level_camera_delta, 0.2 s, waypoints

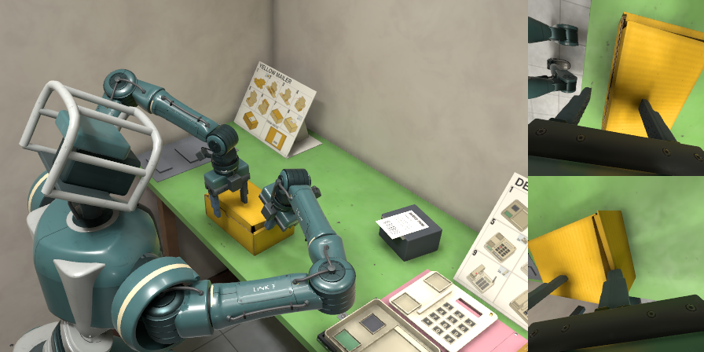R 12 909 1086, -26 90 36, 54 44 -71, 0. L -91 896 1150, 6 100 4, 80 -7 60, 76. Base. Camera 1816, 0 57 82, 100 0 0

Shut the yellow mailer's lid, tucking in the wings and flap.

R517476485512515505534 L490515492495500507499 B499500500
